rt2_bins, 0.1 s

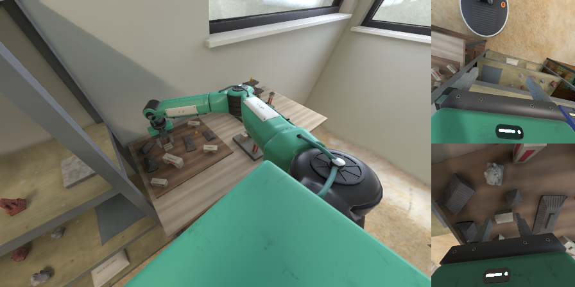R 682 -194 904, 0 0 -100, -14 -99 0, 54. L 316 280 1222, 0 0 -100, 0 100 0, 110. Base. Head -41 48. Camera 115 -51 1481, 50 -44 -75, -66 -75 0

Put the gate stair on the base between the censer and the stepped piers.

0 128 127 128 128 128 128 129 128 128 128 128 128 128 0 128 128 128 128 128
